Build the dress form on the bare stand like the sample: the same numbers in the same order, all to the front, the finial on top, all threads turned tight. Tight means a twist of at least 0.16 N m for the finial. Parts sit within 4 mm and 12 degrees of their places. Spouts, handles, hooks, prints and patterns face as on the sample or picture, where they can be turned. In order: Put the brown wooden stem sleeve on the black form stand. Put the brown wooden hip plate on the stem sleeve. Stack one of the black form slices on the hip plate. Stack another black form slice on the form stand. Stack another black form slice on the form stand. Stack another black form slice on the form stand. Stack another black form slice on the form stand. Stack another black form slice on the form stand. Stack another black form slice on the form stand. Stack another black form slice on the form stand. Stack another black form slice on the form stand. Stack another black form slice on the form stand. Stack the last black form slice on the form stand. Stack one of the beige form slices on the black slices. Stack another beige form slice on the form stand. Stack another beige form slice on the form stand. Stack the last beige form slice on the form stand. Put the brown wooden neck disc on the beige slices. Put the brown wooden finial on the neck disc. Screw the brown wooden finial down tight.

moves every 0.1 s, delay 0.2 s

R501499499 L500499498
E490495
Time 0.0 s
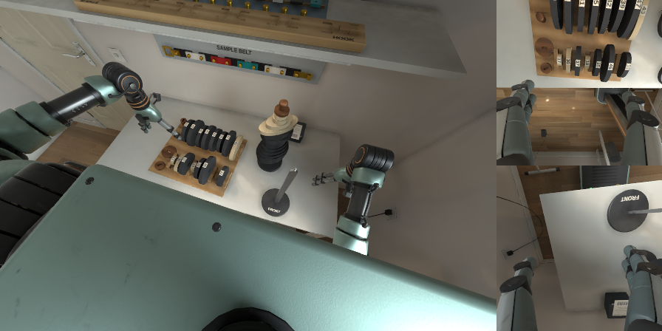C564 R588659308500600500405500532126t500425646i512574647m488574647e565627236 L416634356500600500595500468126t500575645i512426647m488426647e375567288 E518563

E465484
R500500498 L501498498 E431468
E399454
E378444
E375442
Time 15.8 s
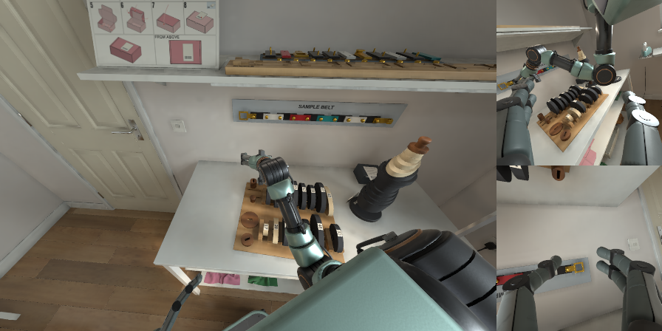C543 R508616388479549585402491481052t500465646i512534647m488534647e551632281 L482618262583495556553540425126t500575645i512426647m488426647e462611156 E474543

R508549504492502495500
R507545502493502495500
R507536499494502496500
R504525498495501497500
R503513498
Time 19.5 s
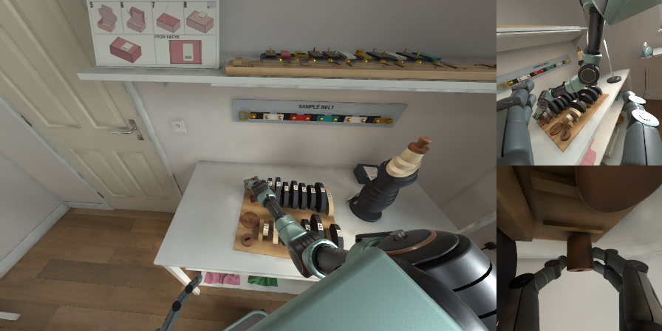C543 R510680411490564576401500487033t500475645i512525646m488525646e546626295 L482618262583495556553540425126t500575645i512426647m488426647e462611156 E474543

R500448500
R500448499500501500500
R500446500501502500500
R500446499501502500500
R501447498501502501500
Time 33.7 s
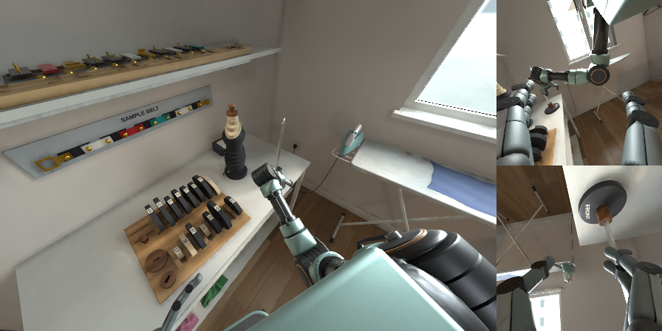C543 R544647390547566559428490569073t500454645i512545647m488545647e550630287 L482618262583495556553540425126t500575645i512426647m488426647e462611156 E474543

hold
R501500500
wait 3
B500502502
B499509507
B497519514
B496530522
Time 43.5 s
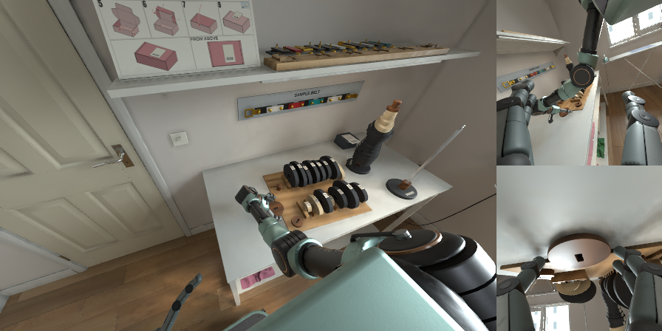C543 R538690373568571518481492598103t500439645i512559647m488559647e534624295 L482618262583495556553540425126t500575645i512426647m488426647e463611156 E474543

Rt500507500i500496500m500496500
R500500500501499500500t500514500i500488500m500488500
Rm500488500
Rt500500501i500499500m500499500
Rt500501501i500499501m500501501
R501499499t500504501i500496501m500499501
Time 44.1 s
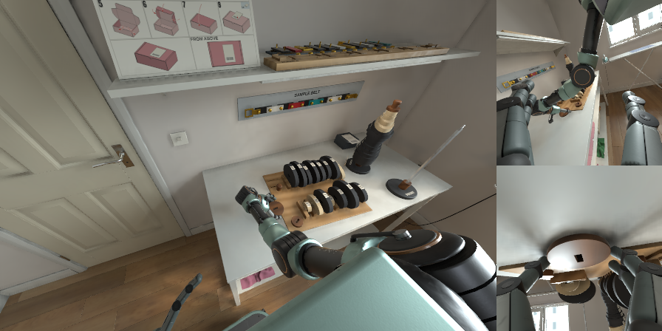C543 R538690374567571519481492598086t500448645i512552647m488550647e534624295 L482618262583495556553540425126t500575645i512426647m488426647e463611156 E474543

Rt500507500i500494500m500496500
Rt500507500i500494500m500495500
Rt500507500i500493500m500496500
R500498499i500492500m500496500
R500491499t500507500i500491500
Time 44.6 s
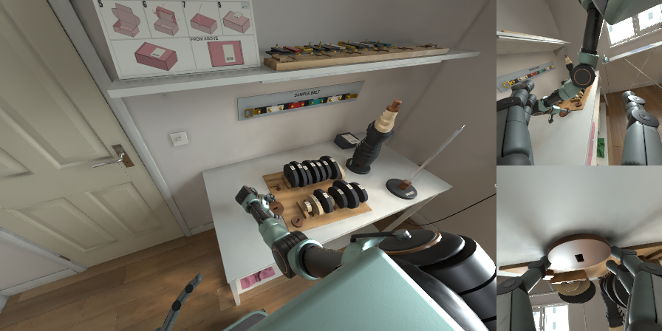C543 R538690373567571520481492598084t500450646i512552647m488548647e534624295 L482618262583495556553540425126t500575645i512426647m488426647e463611156 E474543

R501482500
R502470501t500508500i500490500m500498500
R504460504501500501500
R510455509503500502500
R515453515504499502500
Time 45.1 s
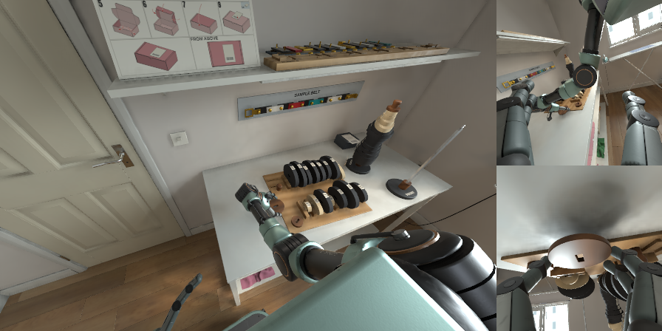C543 R539685374567571520480491598081t500450646i512552647m488545647e535625293 L482618262583495556553540425126t500575645i512426647m488426647e463611156 E474543

R517455518505499502500
R517456519506498503500
R516459517505497503500
R515461515504497502500
R511470511504497501500
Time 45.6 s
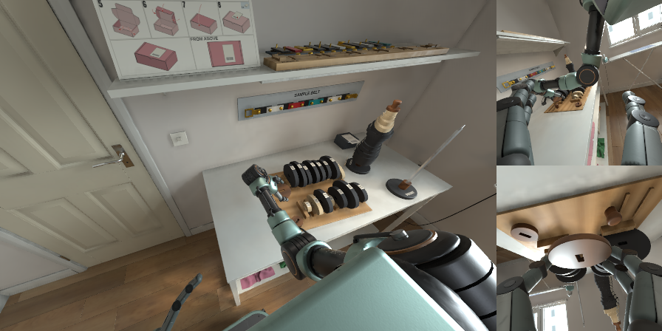C543 R545660382563573527479483596081t500450646i512552647m488544647e542626294 L482618262583495556553540425126t500575645i512426647m488426647e462611156 E474543

R508477508
R504488503501499500500
hold
hold
hold
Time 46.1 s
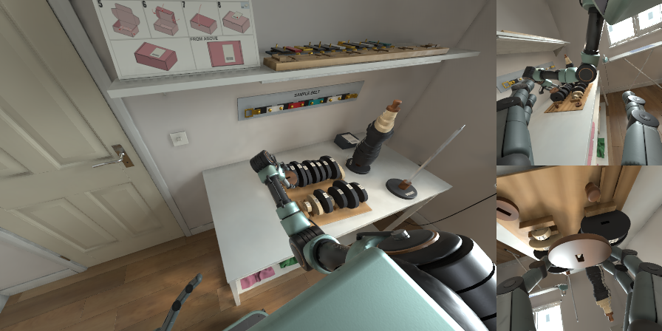C543 R550646388560573533475477594081t500450646i512552647m488544647e547625299 L482618262583495556553540425126t500575645i512426647m488426647e462611156 E474543

hold
hold
R500499498
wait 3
B500497498
B501489494
B502477487
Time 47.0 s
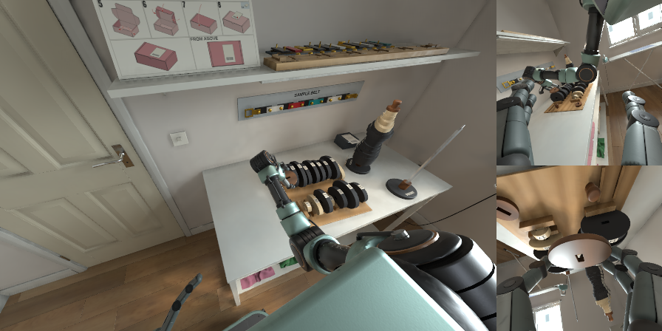C543 R550646387560572533475477594081t500450646i512552647m488544647e547625298 L482618262583495556553540425126t500575645i512426647m488426647e463611156 E474543

B503464479
B504453473
B504445468
B504440464
B504435461
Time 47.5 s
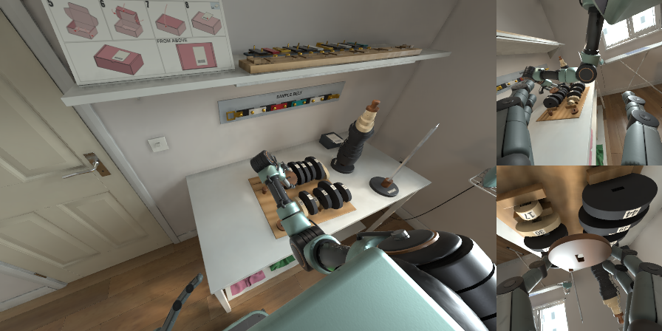C543 R551646388560572533475477594081t500450646i512552647m488544647e545625298 L483618262583494556553540425126t500575645i512426647m488426647e462611154 E474543

B504433460
B504435461
B504437462
B504443466
B504449470
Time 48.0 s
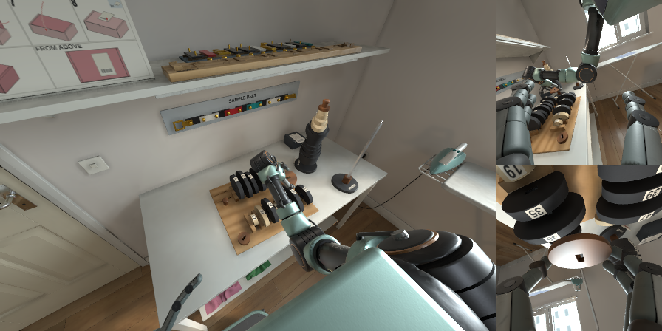C543 R550646387560573533475477594080t500450646i512552647m488544647e543625297 L482618262583495556553540425126t500575645i512426647m488426647e460611153 E474543

B503459476
B503470482
B502483489
hold
hold
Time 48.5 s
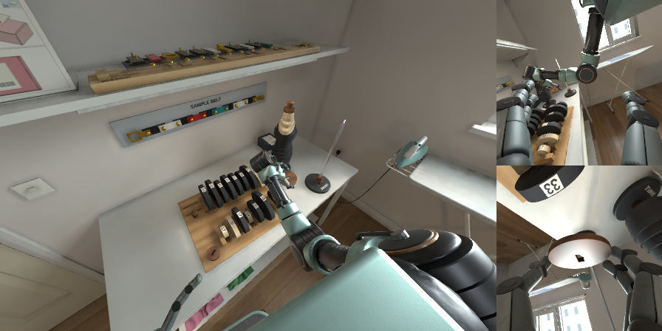C543 R550646387560573533475478594080t500450646i512552647m488544647e545625297 L481618261583495556553540425126t500575645i512426647m488426647e460611154 E474543

hold
hold
hold
hold
hold
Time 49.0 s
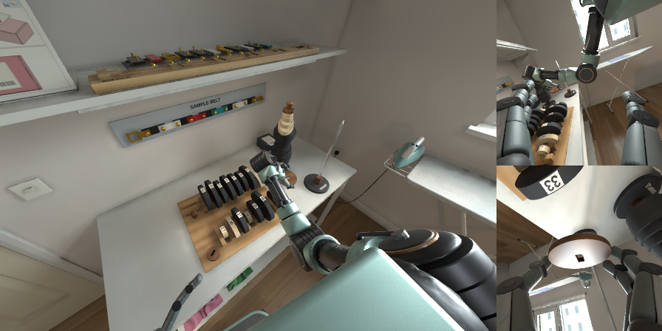C543 R551646388560572533475477594080t500450646i512552647m488544647e548625299 L482618262583494556553540425126t500575645i512426647m488426647e463611156 E474543

hold
hold
R503489502501499500500
R507479507502497500500
R511467511504496501500
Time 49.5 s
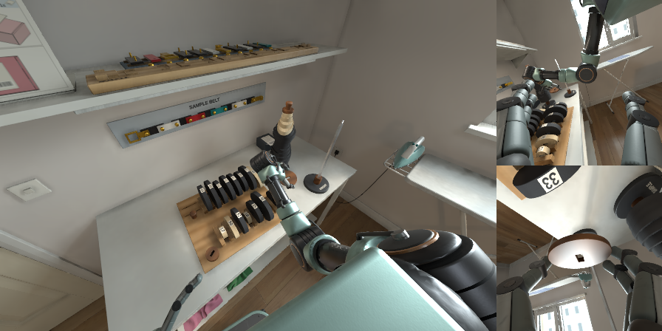C543 R551646388560572533475477594080t500450646i512552647m488544647e548625298 L482618262583495556553540425126t500575645i512426647m488426647e463611156 E474543

R513460513504494501500
R515453515504493500500
R515452515504493498500
R516452514504493498500
R516451515503492497500
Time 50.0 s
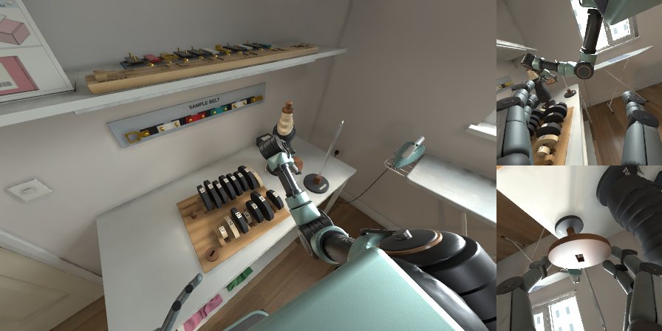C543 R557627395556570544466471590080t500450646i512552647m488544647e554621304 L482618262583495556553540425126t500575645i512426647m488426647e462611156 E474543

R517451515502492496500
R519452514501492496500
R521453514500493496500
R523454514500494496500
R526455515498495495500
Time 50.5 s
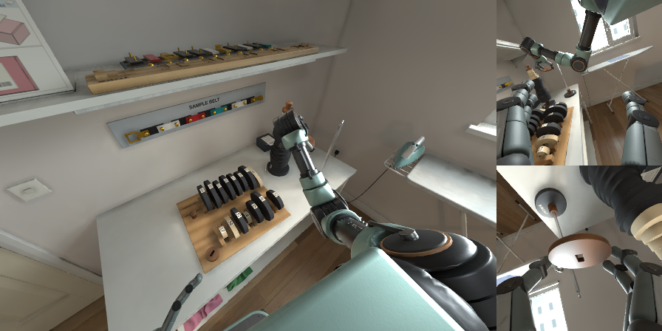C543 R566602403553565554452471583080t500450646i512552647m488544647e564612315 L482618262583495556553540425126t500575645i512426647m488426647e462611156 E474543

R529458515496495496500
R533461515495497497500
R537465514494498498500
R542470513492500500500
R544475511490501502500
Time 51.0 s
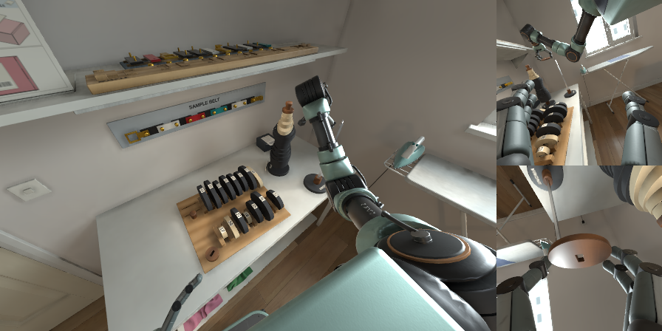C543 R581580412553565554444480580080t500450646i512552647m488544647e573597326 L482618262583495556553540425126t500575645i512426647m488426647e462611156 E474543

R543483508489502504500
R538491505490502505500
R528497502492502505500
R518499500495501504500
R507499499498500502500
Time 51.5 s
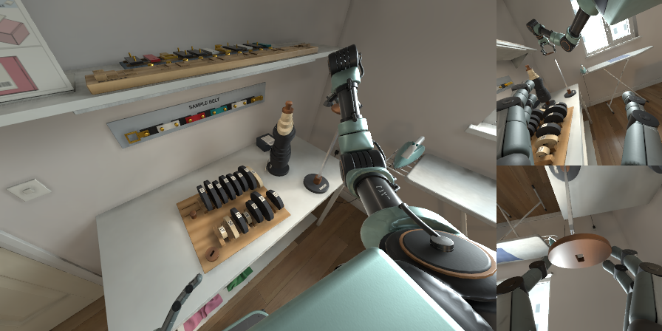C543 R601572417550576541446491584080t500450646i512552647m488544647e579579333 L482618262583495556553540425126t500575645i512426647m488426647e462611155 E474543

hold
R499498498
hold
hold
hold
